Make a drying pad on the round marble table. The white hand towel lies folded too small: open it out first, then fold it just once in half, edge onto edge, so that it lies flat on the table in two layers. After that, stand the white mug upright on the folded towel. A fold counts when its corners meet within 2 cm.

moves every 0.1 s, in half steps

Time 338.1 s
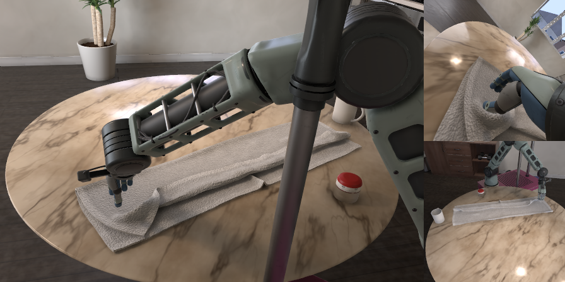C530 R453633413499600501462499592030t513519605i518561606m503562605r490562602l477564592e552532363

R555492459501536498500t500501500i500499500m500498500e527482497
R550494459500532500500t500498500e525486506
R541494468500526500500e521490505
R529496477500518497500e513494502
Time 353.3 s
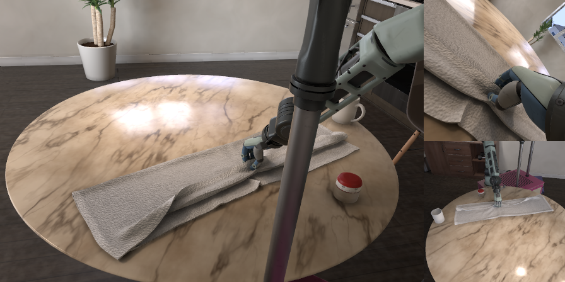C530 R535644465501600499441502581005t514537600i517554604m503555604r489554603l477554592e599522390

R507500490t503520489i500483494m501490497r500496499l500498500
Rl500498500
R502498497t502520489i499482494m500490497
R504486495t502521489r500497499l500498500
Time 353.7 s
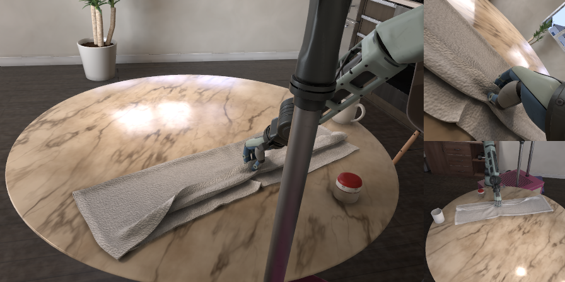C530 R536643464501600498441502581005t514537601i518554605m504554605r489552603l477551592e600522389

R506474492m500489496
R507468490t502522488i499482493r500496500l500498500
R504472491i499481493m501489496
R502482494t503523487
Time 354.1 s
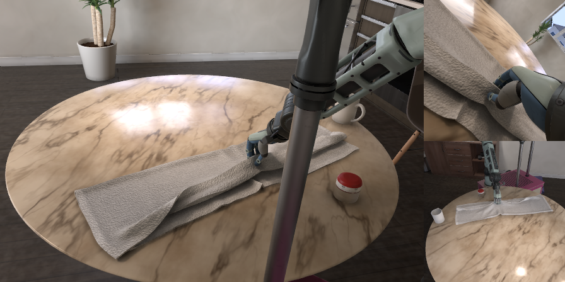C530 R537638463502600498441502581004t514537601i517553605m504554605r489550603l477549592e606520387

Rm501489496r501497499l500499500
Ri499480492m500488495r501497499
hold
Rt503524486r500497499l500499500
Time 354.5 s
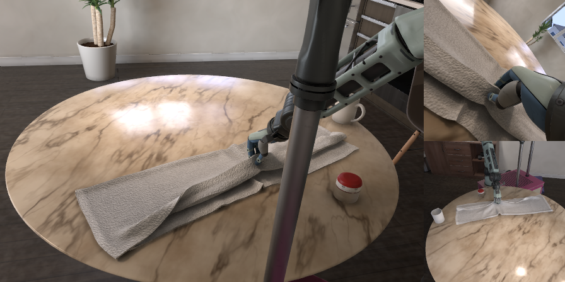C530 R537637462501600498441502581003t513537601i514553605m503553606r489549603l477548592e607520387

Rr500497499
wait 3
R495510504498500499500
R490522510497500498500
R493524510497500498500
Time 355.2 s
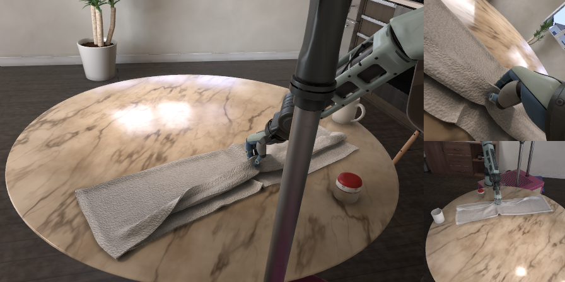C530 R536640464502600497441504581003t513537601i513553605m503553606r489548603l477548592e605522390

R495518506
R498514503498500499500
R497512500
R499508502t503517492i503485495m501492497r500500499l500502500
